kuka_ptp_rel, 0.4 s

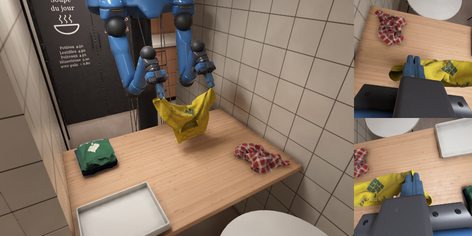R joints -14 12 139 -9 -110 7, 518 -152 367, 67 1 -75, 1 -100 -1, 3. L joints -14 12 140 -11 -110 7, 515 137 370, 67 1 -74, 1 -100 -1, 2. Torso joints 757. Base. Camera 1392 -550 829, -75 41 -52, 48 88 1

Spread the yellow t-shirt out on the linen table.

R: PTP_REL {A1 1.62, A2 -0.38, A3 0.28, A4 1.47, A5 0.27, A6 -0.41}
R: GRIP(0.6)
L: PTP_REL {A1 -1.59, A2 0.42, A3 -0.37, A4 -1.44, A5 -0.22, A6 0.40}
L: GRIP(1.3)
SET_base({forward 1.8, left -17.7, turn_left 0.14})
